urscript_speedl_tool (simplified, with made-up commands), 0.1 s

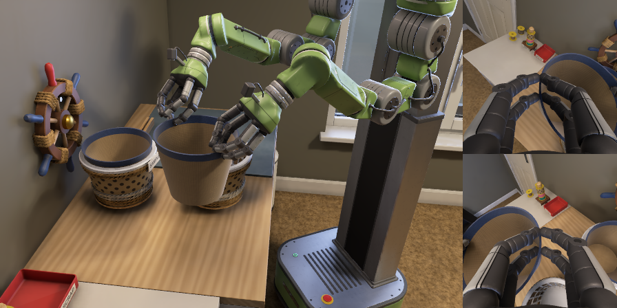R -140 470 931, -40 63 -67, -75 20 63, 0, tips 19 -6 147, 18 7 146, -18 8 146, -18 -7 147. L -16 469 782, -73 63 -28, -49 -20 85, 0, tips 19 6 146, 18 -7 146, -18 -7 146, -18 8 147. Base. Camera 1613, 1 53 85, 100 -2 0

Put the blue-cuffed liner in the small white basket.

right: speedl(in_tool([-0.083, 0.106, -0.201, 0.00, 0.00, 0.00]), a=5)
right: rq_move(255)
right: set_thumb([0.000, 0.000, 0.000])
right: set_index([0.000, 0.000, 0.000])
right: set_middle([0.000, 0.000, 0.000])
right: set_ring([0.000, 0.000, 0.000])
left: speedl(in_tool([-0.093, 0.187, -0.123, 0.00, 0.00, 0.00]), a=5)
left: rq_move(255)
left: set_thumb([0.000, 0.000, 0.000])
left: set_index([0.000, 0.000, 0.000])
left: set_middle([0.000, 0.000, 0.000])
left: set_ring([0.000, 0.000, 0.000])
set_base([0.000, 0.000, 0.00])
